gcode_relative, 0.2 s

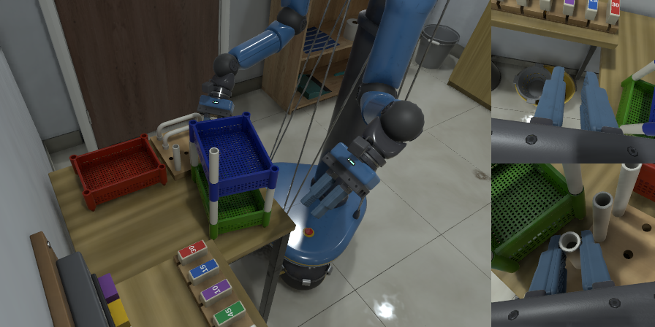R 479 32 833, 50 58 -64, 76 -65 0, 18. L 442 462 1014, 76 7 -64, 9 -100 0, 21. Base. Camera 790 786 1582, -35 -60 -72, -89 45 6

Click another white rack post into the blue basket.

T1 G91 G1 X0.1 Y0.1 Z11.8 A0.0 B0.0 C0.0 S0.0
